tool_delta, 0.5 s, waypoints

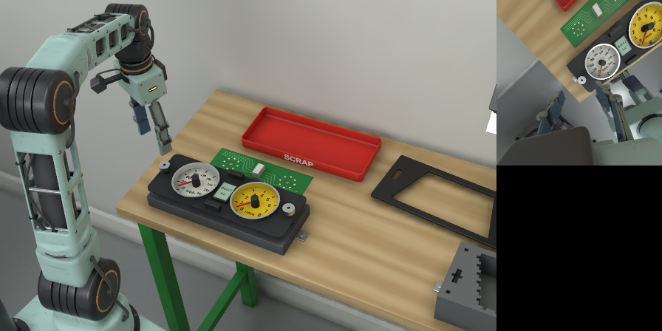R -293 1034 1148, 0 100 0, 60 0 -80, 73. Base. Camera 1163, -6 70 71, 100 9 0

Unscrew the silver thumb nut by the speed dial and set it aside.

R504505523500500571467 B500500500
